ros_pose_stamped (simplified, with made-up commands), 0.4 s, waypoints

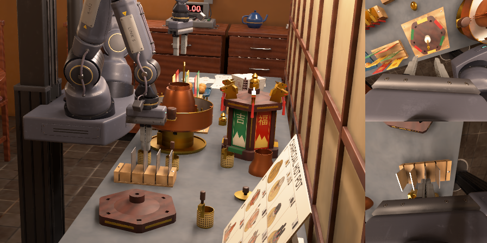R 274 -297 109, 0 0 -100, -100 1 0, 1. L 283 342 286, 0 0 -100, -41 -91 0, 44. Base. Camera 560 -1842 651, -11 95 -28, 99 13 4
right_pose: {position: {x: 0.2735, y: -0.2969, z: 0.1089}, orientation: {x: 0.704, y: -0.711, z: 0.000, w: 0.000}}
right_gripper: {position: 0.0014}
left_pose: {position: {x: 0.2835, y: 0.3422, z: 0.2864}, orientation: {x: -0.977, y: 0.211, z: -0.001, w: 0.001}}
left_gripper: {position: 0.0439}
base: {forward: 0.0000, left: 0.0000, turn_left: 0.000}

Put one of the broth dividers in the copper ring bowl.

right_pose: {position: {x: 0.2868, y: -0.2622, z: 0.1824}, orientation: {x: 0.757, y: -0.653, z: -0.001, w: 0.000}}
right_gripper: {position: 0.0004}
left_pose: {position: {x: 0.2826, y: 0.3423, z: 0.2865}, orientation: {x: -0.977, y: 0.211, z: -0.001, w: 0.001}}
base: {forward: -0.0001, left: -0.0001, turn_left: 0.000}
